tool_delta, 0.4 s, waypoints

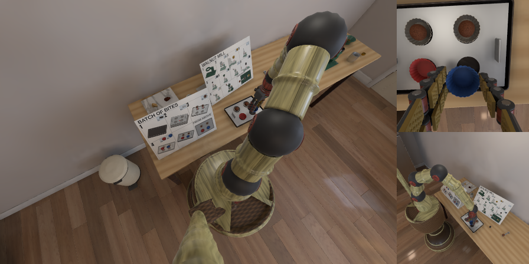R 367 852 554, -1 100 0, 88 1 47, 48. Base. Camera 935, 0 91 41, 100 0 0

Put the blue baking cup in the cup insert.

R502518499499500500499 B500500500
